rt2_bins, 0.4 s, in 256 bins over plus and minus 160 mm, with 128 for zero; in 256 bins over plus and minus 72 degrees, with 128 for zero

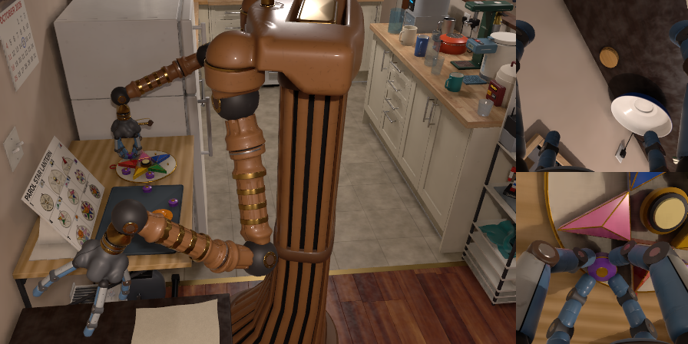R 716 -379 39, 0 0 -100, 40 92 0, 31, tips 0 -25 178, 25 0 177, 0 26 178, -25 0 178. L 413 626 246, 52 12 -85, -69 -53 -50, 195, tips 0 110 179, 110 0 179, 0 -110 179, -110 0 179. Base. Camera -168 1426 1192, 13 -83 -55, -99 -16 0

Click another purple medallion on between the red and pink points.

0 128 128 119 128 128 128 234 128 128 128 128 128 128 128 128 128 128 128 128 128 128 128 128 128 128 0 128 128 128 128 128 128 128 128 128 128 128 128 128 128 128
